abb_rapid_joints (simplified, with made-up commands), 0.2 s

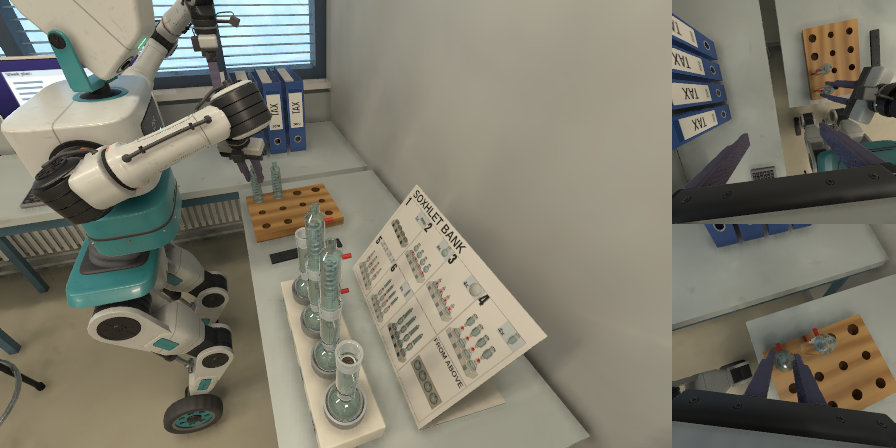R joints 111 1 -108 107 -90 52 46, 359 135 124, 17 32 -93, 88 -47 0, 33. L joints 137 67 -93 117 -53 115 -122, 300 300 352, 0 0 -100, 0 -100 0, 128. Torso joints 324. Base. Camera 322 -805 672, 25 73 -63, 95 -31 2
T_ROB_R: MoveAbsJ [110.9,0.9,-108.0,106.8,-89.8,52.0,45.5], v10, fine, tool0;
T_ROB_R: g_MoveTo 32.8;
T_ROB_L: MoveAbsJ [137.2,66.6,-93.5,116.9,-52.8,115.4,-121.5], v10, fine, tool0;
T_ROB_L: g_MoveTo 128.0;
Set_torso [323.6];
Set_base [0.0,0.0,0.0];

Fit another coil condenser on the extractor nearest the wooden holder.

T_ROB_R: MoveAbsJ [111.9,1.5,-106.6,106.9,-88.1,53.2,44.6], v80, fine, tool0;
T_ROB_R: g_MoveTo 0.0;
T_ROB_L: MoveAbsJ [137.2,66.6,-93.5,117.0,-52.8,115.4,-121.4], v10, fine, tool0;
Set_base [-0.3,0.0,0.0];
